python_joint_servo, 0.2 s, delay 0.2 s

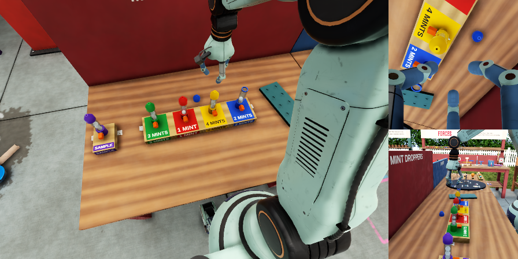R joints -1 17 99 -1 56 2, 481 1 221, 2 -2 -100, 100 -1 2, 49, tips 0 -33 147, 28 16 147, -28 16 146. Torso joints 292. Base. Head -14 62. Camera 34 194 685, 45 -11 -88, -24 -97 0
arm.servo_j([-0.012, 0.292, 1.733, -0.024, 0.975, 0.036])
arm.gripper.move(0.049)
arm.move_thumb(0.000, -0.033, 0.147)
arm.move_index(0.028, 0.016, 0.147)
arm.move_middle(-0.028, 0.016, 0.146)
torso.move(0.292)
base.move(0.000, 0.000, 0.000)
head.move(-0.245, 1.083)

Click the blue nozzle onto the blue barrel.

arm.servo_j([-0.091, 0.567, 1.571, -0.031, 0.878, 0.121])
arm.move_thumb(0.000, -0.032, 0.147)
arm.move_middle(-0.028, 0.017, 0.147)
head.move(-0.242, 1.083)
